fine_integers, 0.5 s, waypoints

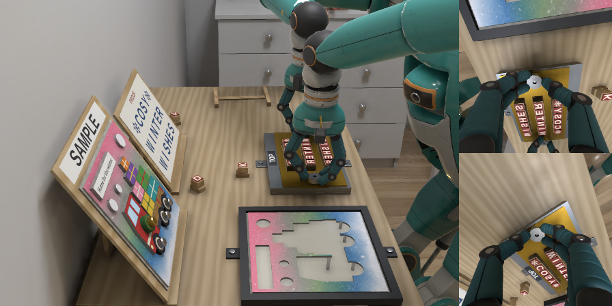R 404 -28 887, 1 0 -100, -74 67 0, 16, tips 0 -17 145, 12 16 146, -12 17 146. L 442 161 887, 1 -1 -100, 93 -37 1, 17, tips 0 18 145, 12 -16 146, -12 -17 146. Base. Camera 759 965 1408, -17 -86 -49, -98 20 -1
40445,-2789,88704,-12741,28635,-26,1588,0,-1669,14453,1151,1585,14601,-1152,1674,14598,44167,16078,88679,25886,17646,5,1725,0,1813,14510,1152,-1590,14582,-1151,-1653,14567,0,0,0

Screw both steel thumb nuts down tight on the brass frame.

40440,-2717,88717,5444,30856,54,215,0,-841,14106,1152,986,14384,-1151,1008,14331,43944,16057,88683,31320,119,77,289,0,949,14169,1152,-1027,14403,-1151,-1235,14419,-3,3,0
